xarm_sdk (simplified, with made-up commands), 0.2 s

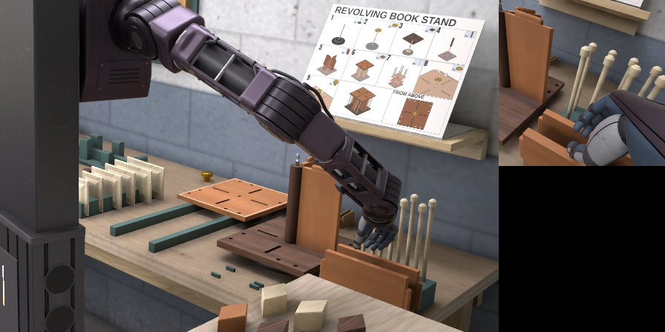R 421 -394 149, -5 42 -91, 97 22 5, 15, tips 13 28 103, 18 55 105, 3 56 105, -11 58 102, -23 60 92. Base. Camera -686 -1316 696, 63 73 -27, 77 -64 6
arm.set_servo_cartesian([420.7, -394.0, 148.9, 176.9, -24.9, 104.1])
arm.set_gripper_position(154)
arm.move_thumb(12.9, 28.2, 103.1)
arm.move_index(17.5, 54.7, 105.1)
arm.move_middle(3.3, 56.0, 105.1)
arm.move_ring(-10.7, 57.9, 102.3)
arm.move_little(-22.7, 59.5, 91.8)
base.move(0.0, 0.0, 0.0)

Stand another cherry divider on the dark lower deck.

arm.set_servo_cartesian([422.9, -404.4, 136.1, 180.1, -24.8, 101.1])
arm.set_gripper_position(255)
arm.move_thumb(12.2, 21.3, 104.6)
arm.move_index(17.5, 57.8, 105.7)
arm.move_middle(3.4, 57.3, 105.6)
arm.move_ring(-10.7, 58.6, 102.2)
arm.move_little(-22.7, 59.3, 91.8)
base.move(0.1, -0.1, 0.0)
